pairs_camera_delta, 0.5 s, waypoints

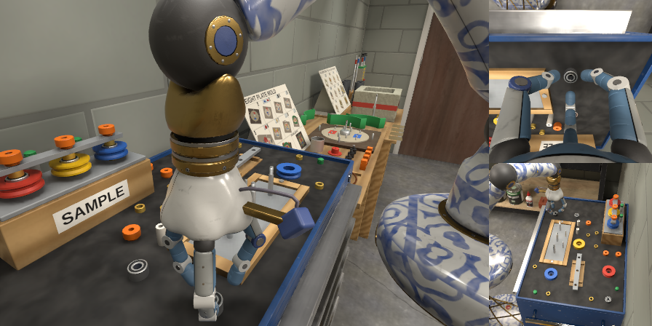R -36 136 317, -1 92 40, -86 20 -47, 38, tips 0 -27 146, 23 13 146, -23 13 146. Base. Camera 295, 1 -91 -41

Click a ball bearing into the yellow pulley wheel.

position x=+0 y=+25 z=+10 rotation rx=+0.0 ry=-0.1 rz=+0.0 grip=+1 index index_x=+0 index_y=+0 index_z=+0 middle middle_x=+0 middle_y=+0 middle_z=+0 | base forward=+0 left=+0 turn_left=+0.0
